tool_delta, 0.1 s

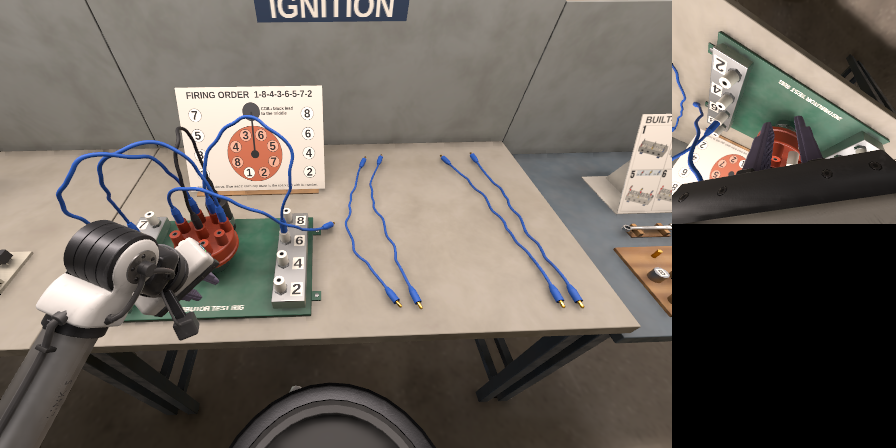R -235 468 285, 1 92 39, -69 29 -66, 28. Base. Head -2 47. Camera 633, 0 73 68, 100 0 0

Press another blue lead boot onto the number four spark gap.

R500500500 B505466500
